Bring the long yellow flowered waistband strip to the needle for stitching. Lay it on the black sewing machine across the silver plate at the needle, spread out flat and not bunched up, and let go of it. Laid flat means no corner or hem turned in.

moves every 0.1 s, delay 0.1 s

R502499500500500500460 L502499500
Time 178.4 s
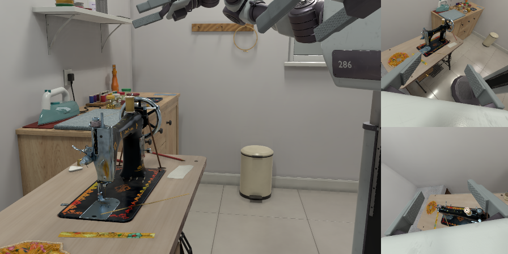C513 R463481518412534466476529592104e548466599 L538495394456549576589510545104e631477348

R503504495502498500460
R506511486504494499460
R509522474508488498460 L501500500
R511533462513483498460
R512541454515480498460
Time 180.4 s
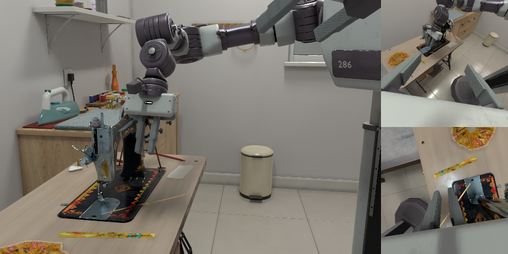C513 R476564442490590457401497515017e500499532 L538495394456549576589510545104e631477348

R500546471511490497500
R499541476507495498500
R499532484504498499500
R498521491
R498511497500501501500
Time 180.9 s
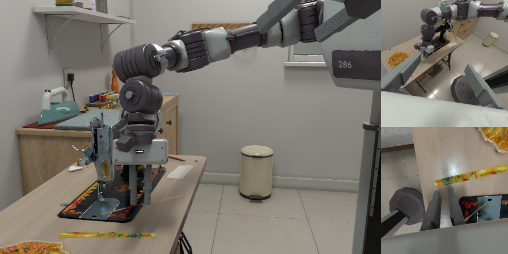C513 R475585428501596471400501501017e502504502 L538495394456549576589510545104e631477348

hold
hold
hold
hold
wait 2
R502498502
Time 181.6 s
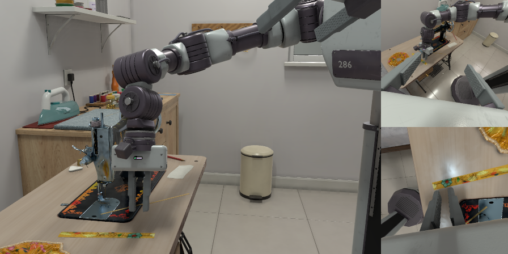C513 R475587427499596471400500502017e502505500 L538495394456549576589510545104e631477348

hold
hold
hold
R501505496
R501512491
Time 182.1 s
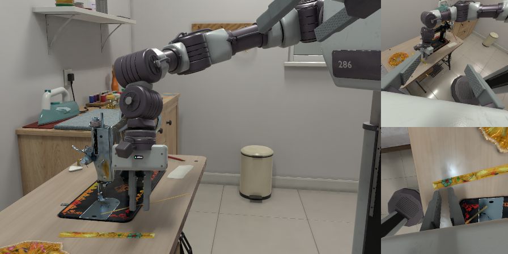C513 R475588427499596471400500502017e503505500 L538495394456549576589510545104e631477348

R501517489
R500518489
R500516493
R501514498
R501509500
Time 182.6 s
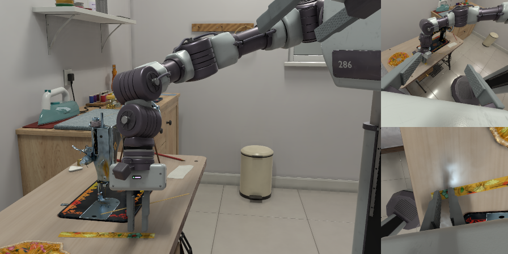C513 R474597422500596471400500502017e506508492 L538495394456549576589510545104e631477348

R501505501
hold
hold
hold
hold
R501503502500501500492
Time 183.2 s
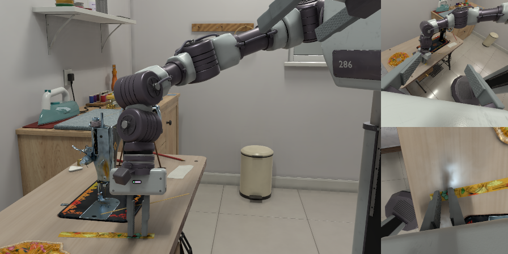C513 R474598422499596471400500502016e507510490 L538495394456549576589510545104e631477348

R501504502500501500492
R502504502500500500492
R502503502500500500495
hold
hold
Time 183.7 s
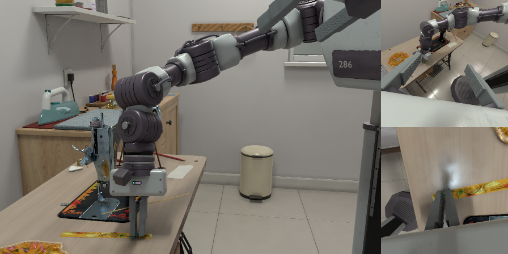C513 R474599422499596471400500503007e507510490 L538495394456549576589510545104e631477348

hold
hold
hold
hold
R498489503501501503500
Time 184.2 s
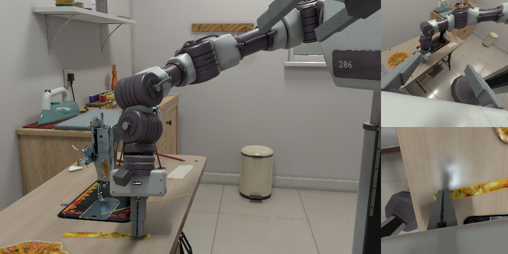C513 R474599421499596471400500503002e507510490 L538495394456549576589510545104e631477348

R493475503501503506500
R489461501500504507500
R488455502500504507500
R488455502501504507500
R488456502501505507500
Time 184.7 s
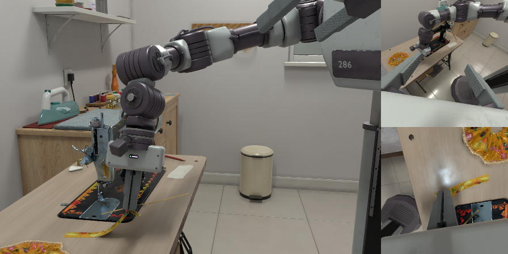C513 R469582422487595472401489508002e503503496 L538495394456549576589510545104e631477348

R489459501501505506500
R489462502501504506500
R491468504501504507500
R492472508501504507500
R496478514501504507500e496484510
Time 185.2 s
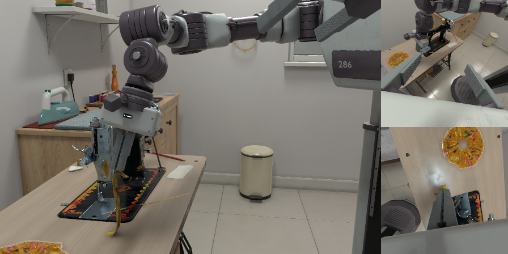C513 R463563423473593475404476516002e501492497 L538495394456549576589510545104e631477348

R500485521501504507500e495486516
R504491528e494486524
R507495534e494484530
R508498539e495484534
R509499541e496490535
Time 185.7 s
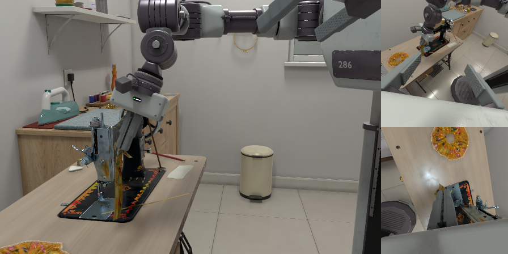C513 R464557437465591477407469520002e498484509 L538495394456549576589510545104e631477348

R509499539e499494535
R508499535e500493530
R507500530e501492524
R506500523e501497518
R504500516
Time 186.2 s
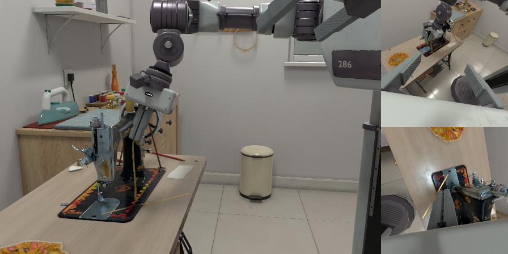C513 R468557455465591477407469520002e498479528 L538495394456549576589510545104e631477348

R502500509
R502500505
hold
hold
hold
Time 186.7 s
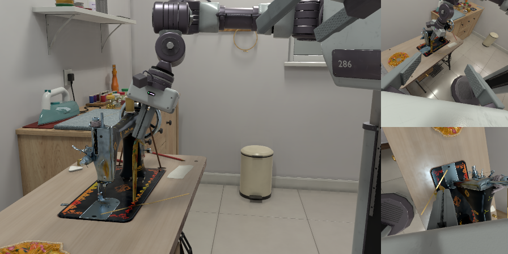C513 R469557458465591478407469520002e498479533 L538495394456549576589510545104e631477348

hold
hold
hold
hold
hold
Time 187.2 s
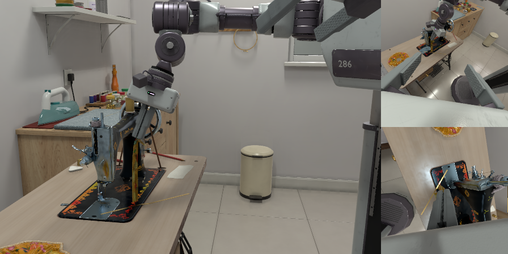C513 R469557458465591478407469520002e498479533 L538495394456549576589510545104e631477348

hold
hold
hold
hold
hold
